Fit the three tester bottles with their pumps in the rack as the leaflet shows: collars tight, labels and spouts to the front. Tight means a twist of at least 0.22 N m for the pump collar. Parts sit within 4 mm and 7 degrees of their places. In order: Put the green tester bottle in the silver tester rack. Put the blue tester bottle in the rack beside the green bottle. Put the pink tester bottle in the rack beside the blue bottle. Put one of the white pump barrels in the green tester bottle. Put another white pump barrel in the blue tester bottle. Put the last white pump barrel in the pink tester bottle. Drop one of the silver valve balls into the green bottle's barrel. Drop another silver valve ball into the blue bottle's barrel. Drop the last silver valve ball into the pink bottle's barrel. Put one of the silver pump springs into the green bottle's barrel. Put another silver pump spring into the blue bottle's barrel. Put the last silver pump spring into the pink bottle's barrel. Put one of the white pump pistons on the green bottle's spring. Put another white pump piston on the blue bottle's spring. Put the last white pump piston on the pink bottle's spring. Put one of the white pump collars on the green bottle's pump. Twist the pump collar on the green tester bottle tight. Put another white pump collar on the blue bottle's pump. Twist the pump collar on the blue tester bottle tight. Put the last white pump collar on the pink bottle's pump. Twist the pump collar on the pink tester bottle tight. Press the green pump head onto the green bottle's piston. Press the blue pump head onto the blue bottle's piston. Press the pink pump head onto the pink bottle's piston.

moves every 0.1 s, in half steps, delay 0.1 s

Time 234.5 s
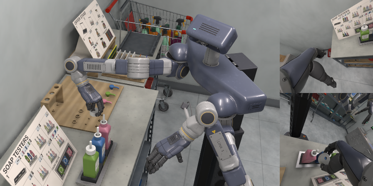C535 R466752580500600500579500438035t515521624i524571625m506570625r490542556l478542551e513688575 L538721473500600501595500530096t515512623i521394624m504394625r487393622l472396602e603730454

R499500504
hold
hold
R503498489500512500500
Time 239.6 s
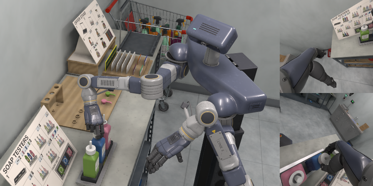C535 R471767559500600500531500405034t515521624i524571625m506570625r490542556l478542551e528700560 L538720473500600500595500530096t515512623i521394624m504394625r487393622l472396602e603730454

R502502506500608500500e590536465
R501502504500608500500e602538470
R503502503500602500500
R504502505501598502500e607544487
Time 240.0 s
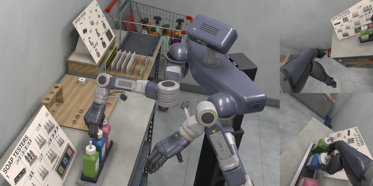C535 R471767559501600500454500411035t514521624i524570625m506570625r490542556l478542551e547705553 L538720473500600500595500530096t515512623i521394624m504394625r487393622l472396602e603730454

R501502504501592502500
R503502503500586500500t504518496
R499500502498502501500
hold
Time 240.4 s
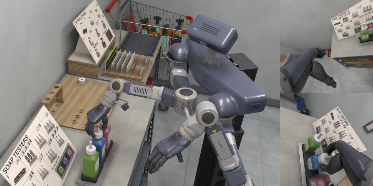C535 R471767560500600500418500443034t515521624i524571625m506570625r490542556l478542551e562711552 L538720473500600500595500530096t515512623i521394624m504394625r487393622l472396602e602729454

hold
R503500503499500498500
hold
hold
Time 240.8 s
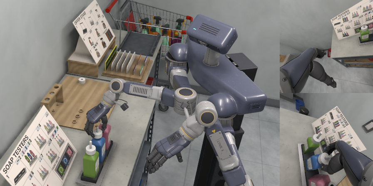C535 R471767560500600500417500444034t516521624i524571625m506570625r490542556l478542551e562711552 L538720473500600500595500530096t515512623i521394624m504394625r487393622l472396602e602729454

hold
hold
Rt501518496e499588502
Re496632507
Re492612515
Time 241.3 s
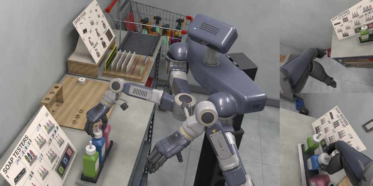C535 R471767560501600500417501444035t516521624i524571625m506570625r490542556l478542551e562718552 L538720473500600500595500530096t515512623i521394624m504394625r487393622l472396602e603729454

Re485594521
Re481592528
Re477588534
R501500504e474582539
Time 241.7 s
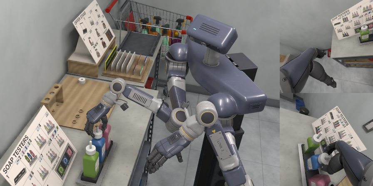C535 R471767560501600500417501444035t516521624i524571625m506570625r490542556l478542551e559741557 L538720473500600500595500530096t515512623i521394624m504394625r487393622l472396602e603729454

Re471574542
Re468568547
Re467562549
Re465556550
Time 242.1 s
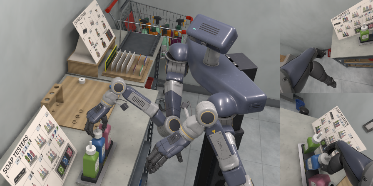C535 R471767560501600500417501444035t516521624i524571625m506570625r490542556l478542551e552758566 L538720473500600500595500530096t515512623i521394624m504394625r487393622l472396602e603729454

Re463550551
Re463542553
Re465536552
Re465532552
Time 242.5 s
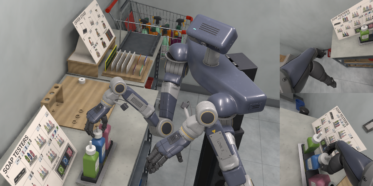C535 R471767560501600500417501444035t516521624i524571625m506570625r490542556l478542551e544769578 L538720473500600500595500530096t515512623i521394624m504394625r487393622l472396602e603729454

Re465526550
Re467522549
Re467518549
Re469514545
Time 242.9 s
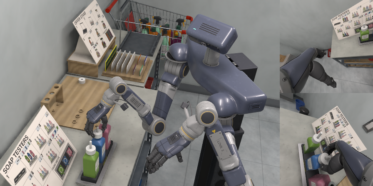C535 R471767560501600500417501444035t516521624i524571625m506570625r490542556l478542551e537775589 L538720473500600500595500530096t515512623i521394624m504394625r487393622l472396602e603729454

hold
hold
R502500501
hold
